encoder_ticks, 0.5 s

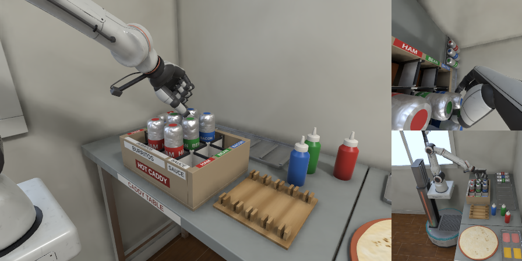R joints 6 -10 132 48 18 -120, 596 -31 1046, 46 -41 -78, 64 77 -2, 28, tips 22 33 177, 22 101 178, 9 65 89, -14 61 79, -31 59 72. Torso joints 502. Base. Camera 96 -541 1263, 67 64 -36, 69 -73 -1
2120,1929,3545,2592,2254,681,28,22,33,177,22,101,178,9,65,89,-14,61,79,-31,59,72,502,0,0,2048

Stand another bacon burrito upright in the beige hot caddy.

2119,1926,3547,2587,2255,686,39,21,24,177,21,108,178,9,64,97,-14,60,81,-31,58,74,502,0,0,2048
